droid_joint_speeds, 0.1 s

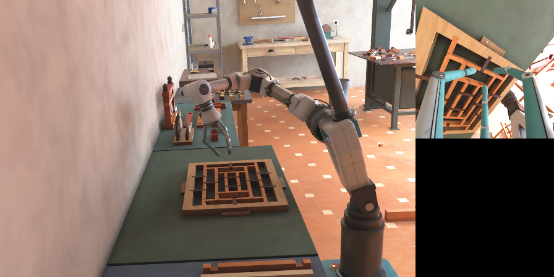R joints 142 50 -117 92 -59 104 37, 526 -244 97, -33 0 -95, -95 -1 33, 50, tips 0 -32 200, 27 16 200, -27 16 200. Torso joints 125. Base. Camera 555 1545 710, 2 -96 -29, -100 -1 -6

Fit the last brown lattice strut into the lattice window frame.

[0.13, -0.12, 0.16, 0.06, -0.26, -0.40, 0.17, 0.71, 0.000, 0.000, 0.000, 0.000, 0.000, 0.000, 0.000, 0.000, 0.000, 0.000, 0.000, 0.000, 0.00]
